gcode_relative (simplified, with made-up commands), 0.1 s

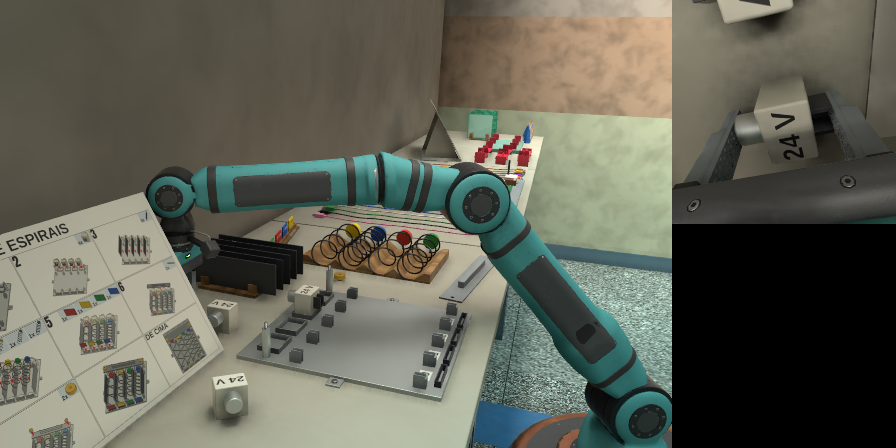R 974 218 877, 0 0 -100, 15 99 0, 68. Base. Camera 543 1214 1348, 13 -95 -27, -99 -14 2

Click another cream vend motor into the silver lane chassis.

G91 G1 X-2.3 Y-0.2 Z16.1 A0.0 B0.0 C0.0 S57.5
